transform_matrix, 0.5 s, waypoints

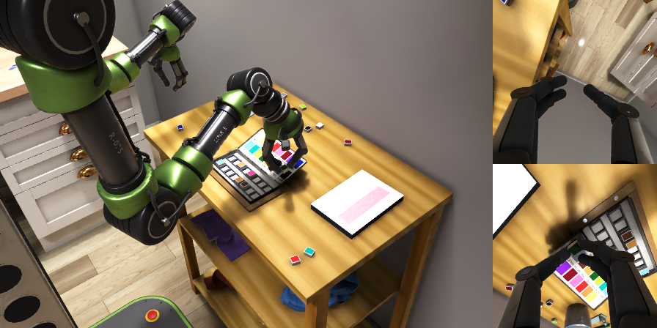R 511 -141 62, 1 -1 -100, -85 53 -1, 12, tips 0 -15 145, 12 16 147, -12 12 146. L 501 381 67, 0 0 -100, -35 94 1, 25, tips 0 22 145, 12 -20 146, -12 -20 146. Base. Camera -32 -770 771, 43 63 -65, 79 -61 -6
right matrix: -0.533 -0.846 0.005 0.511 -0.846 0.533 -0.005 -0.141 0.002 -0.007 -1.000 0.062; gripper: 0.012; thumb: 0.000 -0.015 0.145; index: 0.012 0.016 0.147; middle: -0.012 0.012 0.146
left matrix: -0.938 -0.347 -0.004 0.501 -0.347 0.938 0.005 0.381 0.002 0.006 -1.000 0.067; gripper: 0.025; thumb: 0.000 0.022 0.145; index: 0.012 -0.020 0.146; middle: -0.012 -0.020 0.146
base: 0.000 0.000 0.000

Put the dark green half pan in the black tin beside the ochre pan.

right matrix: -0.542 -0.840 -0.002 0.436 -0.840 0.542 -0.002 -0.054 0.003 0.001 -1.000 0.046; gripper: 0.000; thumb: 0.000 -0.012 0.144; index: 0.012 0.011 0.145; middle: -0.012 0.011 0.146
left matrix: -0.938 -0.347 -0.003 0.501 -0.347 0.938 0.005 0.381 0.002 0.005 -1.000 0.067
